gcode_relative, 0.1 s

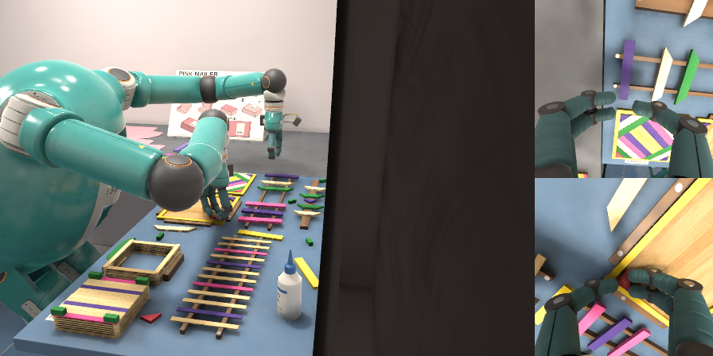R 403 -70 813, 0 0 -100, -55 84 0, 11, tips 0 -15 130, 12 13 131, -12 13 131. L 549 241 871, 0 0 -100, -14 -99 0, 20, tips 0 19 129, 12 -18 131, -12 -18 131. Base. Camera 522 -1040 1272, 1 94 -34, 100 -1 0

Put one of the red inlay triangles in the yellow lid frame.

T1 G91 G1 X1.7 Y-2.1 Z-0.1 A0.0 B0.0 C0.0 S0.0
